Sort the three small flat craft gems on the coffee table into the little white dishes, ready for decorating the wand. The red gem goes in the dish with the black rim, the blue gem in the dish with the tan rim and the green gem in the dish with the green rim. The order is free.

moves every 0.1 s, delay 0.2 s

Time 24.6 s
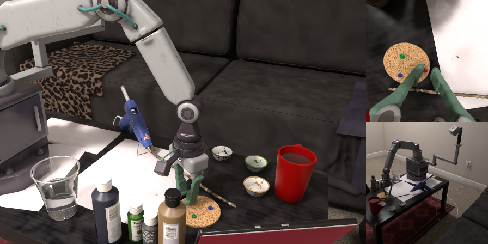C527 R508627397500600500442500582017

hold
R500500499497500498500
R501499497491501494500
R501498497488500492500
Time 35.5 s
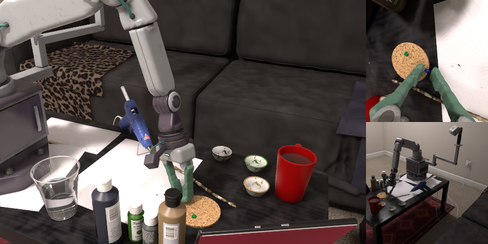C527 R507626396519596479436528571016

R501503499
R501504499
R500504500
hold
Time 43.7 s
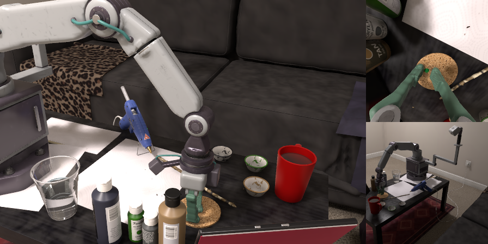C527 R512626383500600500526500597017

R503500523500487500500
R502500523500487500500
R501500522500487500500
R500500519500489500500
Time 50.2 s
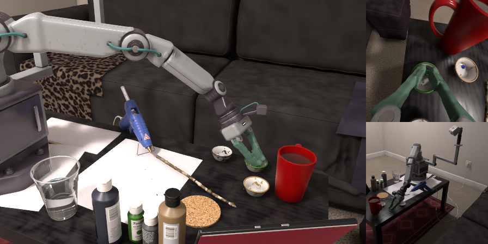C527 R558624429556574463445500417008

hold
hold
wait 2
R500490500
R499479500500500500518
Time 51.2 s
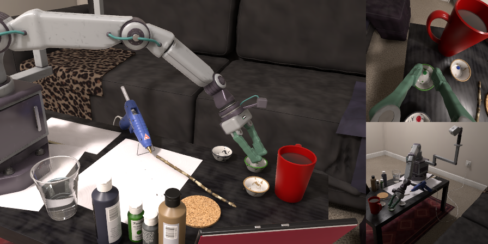C527 R557616429556574463445500417029

R471469499499500500538
R469474499
R474482499500501501500
R486491499
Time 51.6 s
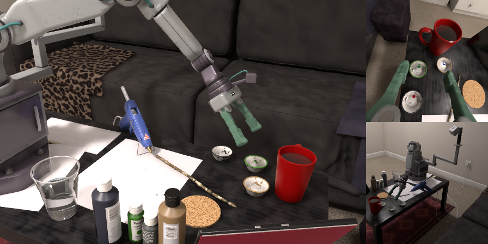C527 R546599429557574463445500416094

hold
hold
hold
hold
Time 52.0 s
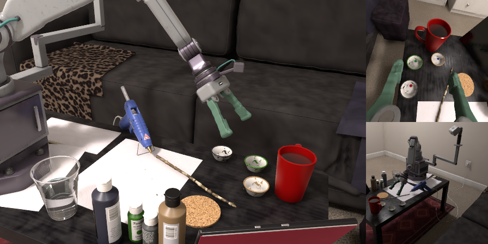C527 R541596428556574463445500417100

hold
hold
hold
hold
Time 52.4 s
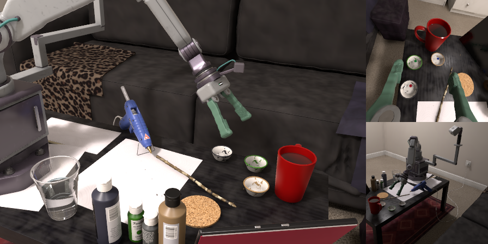C527 R541596428556574463445500417100

hold
hold
hold
hold
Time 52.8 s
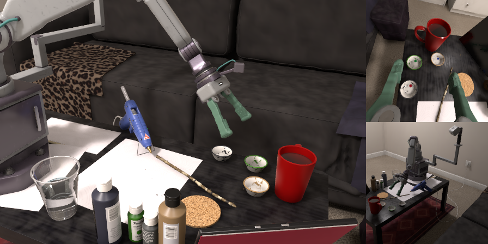C527 R541596428556574463445500417100

done
